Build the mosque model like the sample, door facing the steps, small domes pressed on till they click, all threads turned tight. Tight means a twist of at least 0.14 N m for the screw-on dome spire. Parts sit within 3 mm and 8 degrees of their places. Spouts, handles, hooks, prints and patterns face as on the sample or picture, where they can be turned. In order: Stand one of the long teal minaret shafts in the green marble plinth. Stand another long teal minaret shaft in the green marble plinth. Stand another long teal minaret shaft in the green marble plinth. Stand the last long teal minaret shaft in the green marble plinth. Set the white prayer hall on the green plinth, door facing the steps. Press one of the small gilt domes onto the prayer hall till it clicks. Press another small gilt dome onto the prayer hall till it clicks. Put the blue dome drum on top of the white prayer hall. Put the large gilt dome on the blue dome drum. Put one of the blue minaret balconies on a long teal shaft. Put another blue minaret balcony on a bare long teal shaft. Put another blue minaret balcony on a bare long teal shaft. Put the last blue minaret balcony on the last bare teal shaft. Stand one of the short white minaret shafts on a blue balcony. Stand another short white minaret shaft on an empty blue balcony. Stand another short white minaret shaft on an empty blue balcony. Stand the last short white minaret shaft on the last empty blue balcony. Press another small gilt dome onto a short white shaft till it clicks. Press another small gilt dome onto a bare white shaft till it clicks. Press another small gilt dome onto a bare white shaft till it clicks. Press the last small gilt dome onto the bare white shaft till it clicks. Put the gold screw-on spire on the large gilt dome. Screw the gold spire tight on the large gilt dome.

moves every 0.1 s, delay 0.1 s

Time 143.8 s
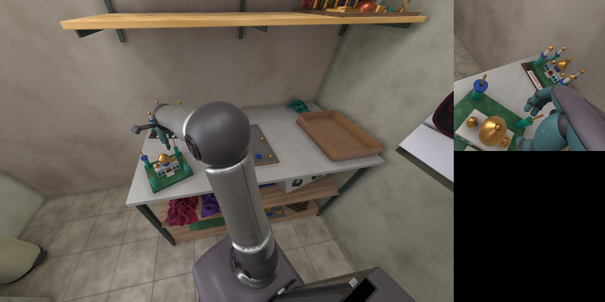C545 R432623382498600498445501584042t515518624i524575625m506575625r490540566l479539560e500538295

R573523510
R573523509500503499500
R574523509500503500500
R574523508500503500500
R574523508501503500500
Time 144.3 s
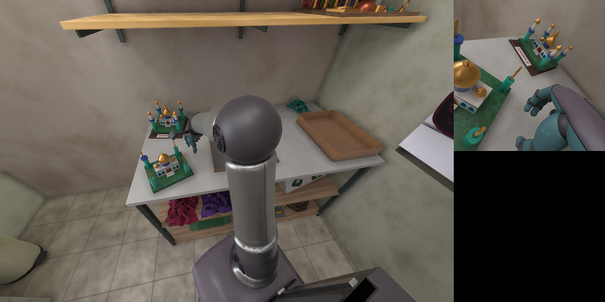C545 R464634386499600499449500586042t515518624i524575625m506575625r490540566l479539560e512536296

R573523508501503499500e521501508
R573523508e521502510
R573523507500502499500
R572523507500502499500
R567521506501502499500
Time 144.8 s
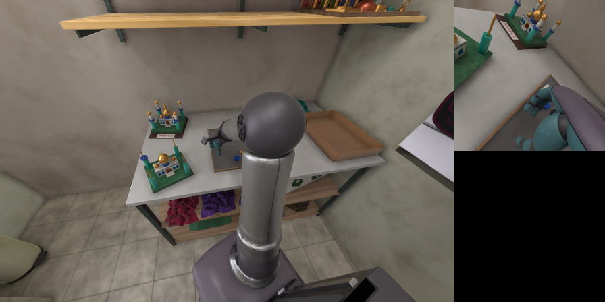C545 R490642390499600499452500587042t515518624i524575625m506575625r490540566l479539560e519537299

R560520505
R549518503
R537516502500501500500
R522511501
hold
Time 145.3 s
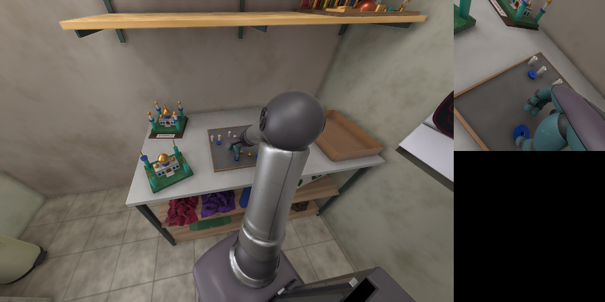C545 R512650392500600500453500588042t515518624i524575625m506575625r490540566l479539560e529539304

hold
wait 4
R499500498
hold
hold
hold
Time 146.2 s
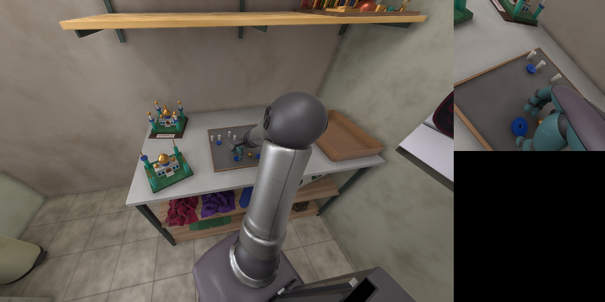C545 R515652392500600500454500589042t515518624i524575625m506575625r490540566l479539560e530539305

hold
R501503499
R501507499
R501511499
R500511500
R500509500
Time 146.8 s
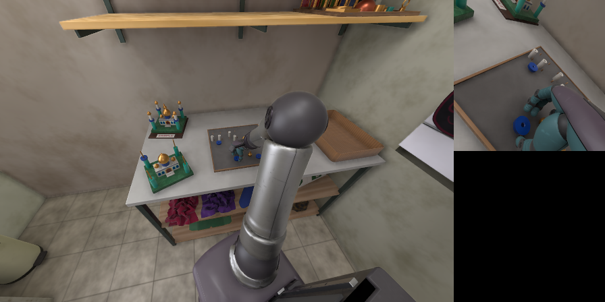C545 R515655392500600500454500589042t515518624i524575625m506575625r490540566l479539560e532540307

R500507499
R501505499
R500502499
hold
hold
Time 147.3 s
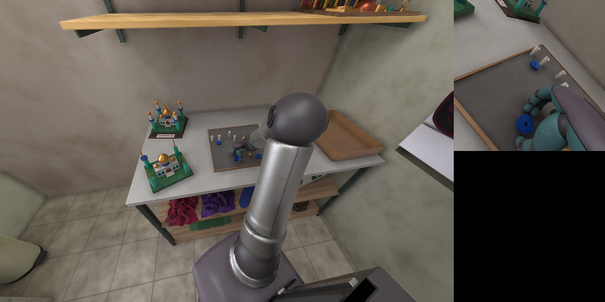C545 R515657392500600500454500589042t515518624i524575625m506575625r490540566l479539560e533541308

Rt500505500i500496500m500496500
hold
Rm500496500
Rt500504500i500497500m500496500
Ri500497500m500496500
Rt500503500m500496500
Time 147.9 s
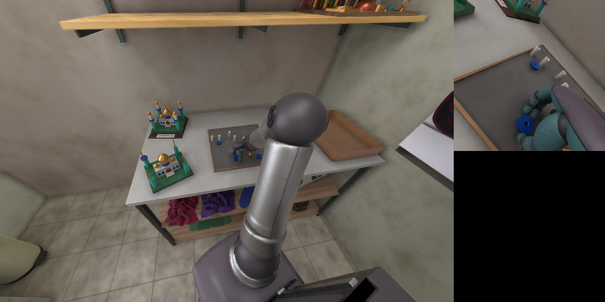C545 R515657392500600500454500589031t515524624i524570625m506570625r490540566l479539560e533541308

Rt500504500i500497500m500496500
Rt500499500i500497501m500501500
hold
Rt500505499i499500500m500498499
Rt501513498i499498499m500494499r500500497l501501498
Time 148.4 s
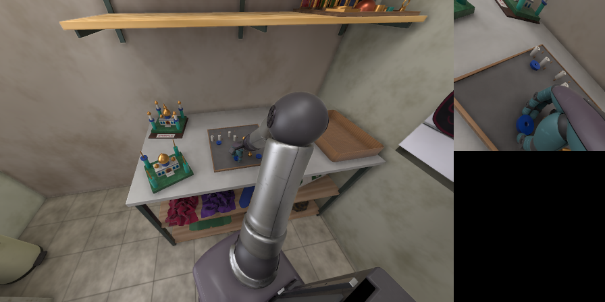C545 R515657392500600500454500589030t515523624i524567626m506569625r490540566l479539560e533541308

Rt501512498
R500498499t501508498m500496499r500500497l501500497
R499489499t501509498i500496499m500494498r500500497l501500497
R494479500t501511498i499495499r500500497
R480471501r500500497l500500498
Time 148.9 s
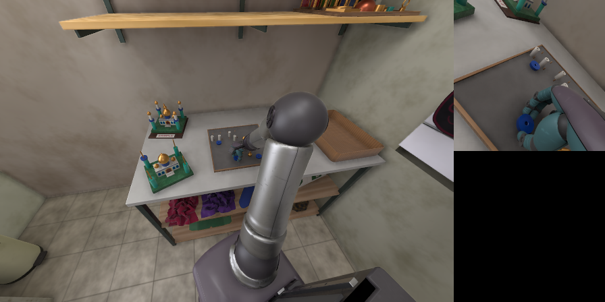C545 R514655392500600500454500589026t515526624i524568625m507568625r490540562l479539556e532541308

R464469502t500513497i499494499m499492498r500500497l500500498
R448470503l500500498
R440472503i500493498r500501497l500501498
R436474504t500514496l500501498
R435474504500501500500m500492497
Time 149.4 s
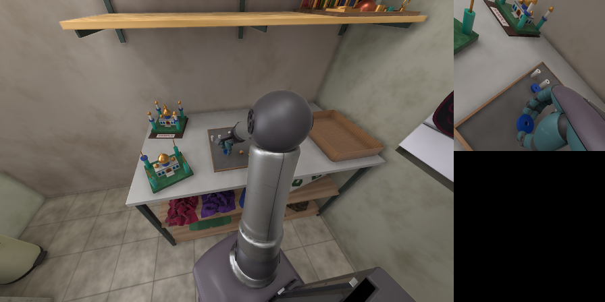C545 R495643393500600500454500589026t515526625i524567625m506567626r490540558l479540553e520537301

R434474504r499501499l500501499
R434474503t501515496l500501499
R435474503501501500500r500501499
R435474504m500492497r500501499
R435474504t501516496r500502499
